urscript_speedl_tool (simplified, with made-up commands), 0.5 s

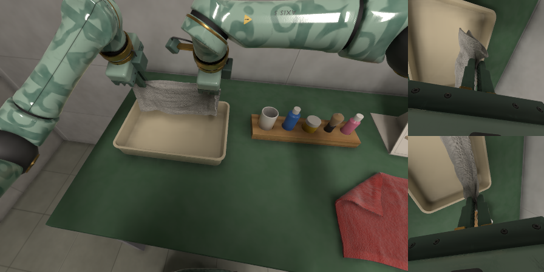R 24 316 410, 7 91 41, 14 -42 90, 7. L -174 317 442, 7 91 41, 14 -42 90, 7. Base. Head 0 52. Camera 1331, 0 79 61, 100 0 0

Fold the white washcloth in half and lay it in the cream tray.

right: speedl(in_tool([-0.001, 0.000, 0.000, 0.00, 0.00, 0.00]), a=5)
right: rq_move(237)
left: speedl(in_tool([-0.001, 0.000, 0.000, 0.00, 0.00, 0.00]), a=5)
left: rq_move(244)
set_base([0.005, 0.017, 0.046])
set_head([0.00, 0.00])
